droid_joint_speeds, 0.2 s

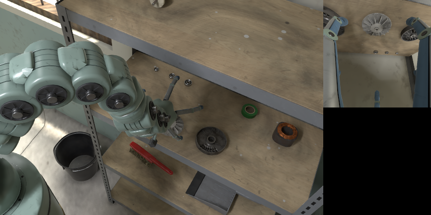R joints 42 14 1 30 -73 -13 -11, 568 -206 143, 71 16 -68, 42 68 60, 182, tips 0 -109 186, 104 -34 186, 64 88 186, -64 88 187, -104 -34 187. Torso joints 403. Camera -29 -488 984, 55 29 -79, 50 -86 3

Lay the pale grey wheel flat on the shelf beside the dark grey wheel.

[-0.02, -0.05, -0.14, -0.04, -0.50, 0.06, 0.81, 0.00, 0.000, -0.028, -0.018, 0.023, -0.011, -0.018, 0.013, 0.024, -0.018, -0.013, 0.024, -0.018, -0.023, -0.011, -0.018, 0.000]
